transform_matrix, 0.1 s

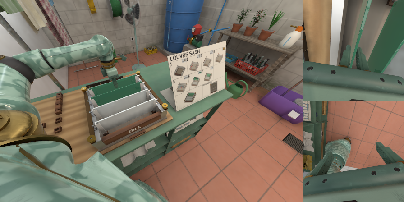R 401 -363 1058, -1 -1 -100, -1 -100 1, 110. L 473 460 862, 0 0 -100, -50 -87 0, 15. Base. Head 32 49. Camera 190 41 1243, 56 34 -75, 52 -85 0
right matrix: 1.000 -0.007 -0.007 0.401 -0.007 -1.000 -0.007 -0.363 -0.007 0.007 -1.000 1.058; gripper: 0.110
left matrix: 0.866 -0.500 0.000 0.473 -0.500 -0.866 -0.001 0.460 0.000 0.001 -1.000 0.862; gripper: 0.015
base: 0.000 0.000 0.000
head: 0.550 0.851

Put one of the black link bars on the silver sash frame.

right matrix: 1.000 -0.007 -0.007 0.402 -0.007 -1.000 -0.007 -0.363 -0.007 0.007 -1.000 1.058
left matrix: 0.866 -0.500 0.000 0.473 -0.500 -0.866 -0.001 0.460 0.001 0.001 -1.000 0.867
